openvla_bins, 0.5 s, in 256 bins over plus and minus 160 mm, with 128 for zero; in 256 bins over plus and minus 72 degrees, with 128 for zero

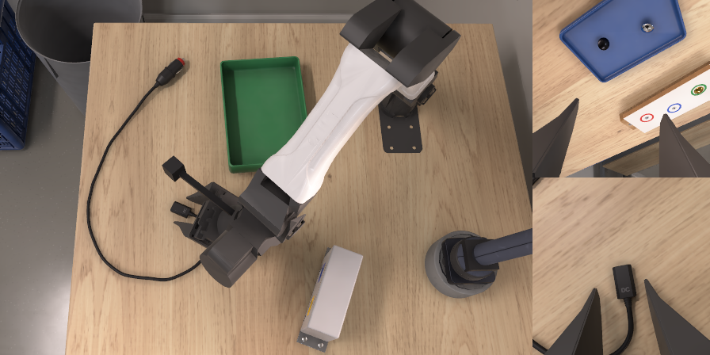R -128 54 852, -53 7 85, 40 -86 32, 42. L -21 395 643, -38 28 88, -65 60 -47, 75. Camera 848, 5 -34 -94

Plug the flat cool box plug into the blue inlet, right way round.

129 129 134 128 128 128 135 128 128 128 128 128 128 255
